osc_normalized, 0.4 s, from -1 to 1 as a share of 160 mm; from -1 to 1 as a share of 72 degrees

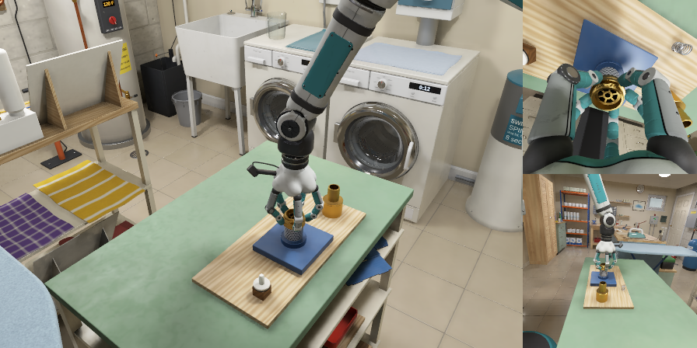R 582 45 104, 0 0 -100, -63 -77 -1, 45, tips 0 -31 146, 28 -5 145, 21 20 145, -13 30 146, -34 -9 146. Base. Camera 267 775 730, 41 -74 -54, -88 -47 -2

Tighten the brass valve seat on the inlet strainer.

[0.007, -0.011, 0.003, 0.001, -0.001, 0.022, 0.61, 0.006, -0.001, 0.002, 0.005, -0.021, 0.010, -0.009, 0.027, 0.010, 0.000, 0.000, 0.000, 0.000, 0.000, 0.000, 0.000, 0.000, 0.000]
